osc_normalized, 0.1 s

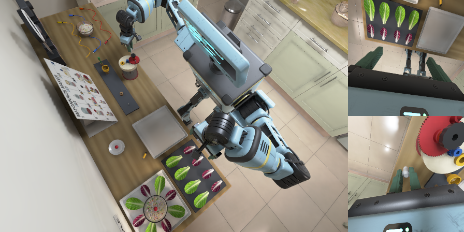R 330 -524 978, 1 -1 -100, 82 57 0, 17. L 413 240 1183, 0 0 -100, 0 -100 0, 110. Base. Camera 641 256 1819, -30 -26 -92, -81 58 10

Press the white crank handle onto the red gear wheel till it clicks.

[0.002, 0.006, 0.033, 0.000, 0.000, 0.118, 1.00, 0.000, 0.000, 0.000, 0.000, 0.000, 0.000, -1.00, 0.000, 0.000, 0.000]
